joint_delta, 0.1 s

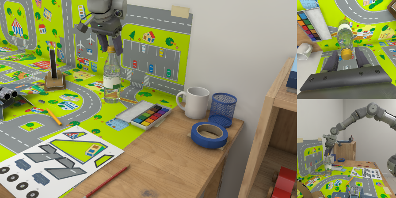R joints -8 56 -2 68 -1 35 7, 728 69 206, 36 0 -93, 0 100 0, 52. Torso joints 153. Camera -15 -534 483, 77 46 -44, 53 -84 6

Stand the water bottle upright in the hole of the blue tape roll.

R499503500500500497501500
